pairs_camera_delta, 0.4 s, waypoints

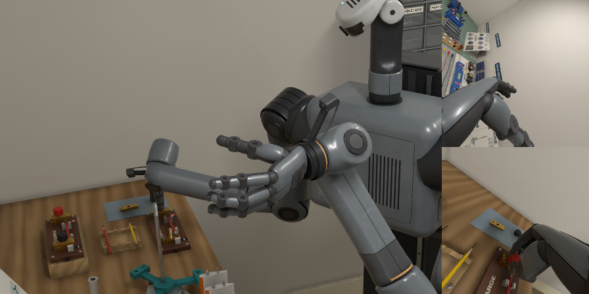R -175 158 2057, 4 91 41, -19 -39 90, 13, tips 14 31 123, 25 59 124, 6 62 124, -13 42 57. L 0 27 1106, -99 -13 1, 9 -61 79, 96, tips 17 13 122, 29 -106 123, 6 -107 125, -18 -107 121. Base. Camera 1819, -6 -91 -41

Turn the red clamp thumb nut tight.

R: position x=+0 y=-3 z=+1 rotation rx=+2.2 ry=+39.6 rz=+17.3 grip=-13 thumb thumb_x=+9 thumb_y=+37 thumb_z=-18 index index_x=-1 index_y=-17 index_z=-8 middle middle_x=+0 middle_y=-20 middle_z=-10 ring ring_x=+0 ring_y=+1 ring_z=+0 | L: position x=+1 y=+0 z=+0 rotation rx=+0.0 ry=+0.0 rz=+0.1 | base forward=+0 left=+0 turn_left=+0.0
